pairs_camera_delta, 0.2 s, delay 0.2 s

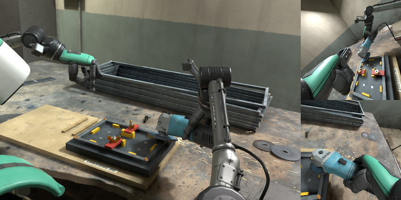R 119 105 797, -48 79 37, 72 12 68, 37, tips 20 22 124, 19 78 125, 4 70 126, -12 66 121, -27 81 109. L -178 -37 875, 27 88 38, -94 32 -7, 0, tips 21 -44 80, 18 -45 124, 6 -44 74, -10 -40 66, -23 -38 60. Base. Camera 500, 7 -93 -35

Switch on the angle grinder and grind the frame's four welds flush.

R: position x=+3 y=-5 z=+0 rotation rx=-0.3 ry=+0.1 rz=-0.3 grip=-15 thumb thumb_x=+2 thumb_y=+42 thumb_z=-19 index index_x=+1 index_y=-29 index_z=-8 middle middle_x=+1 middle_y=-13 middle_z=-5 ring ring_x=+1 ring_y=-5 ring_z=-1 little little_x=+1 little_y=-1 little_z=+0 | L: position x=-1 y=-1 z=-1 rotation rx=+0.1 ry=+0.0 rz=-0.1 thumb thumb_x=+0 thumb_y=+0 thumb_z=+0 index index_x=-1 index_y=-2 index_z=+0 middle middle_x=+0 middle_y=+0 middle_z=+0 ring ring_x=+0 ring_y=+0 ring_z=+0 little little_x=+0 little_y=+0 little_z=+0 | base forward=+0 left=+0 turn_left=+0.0
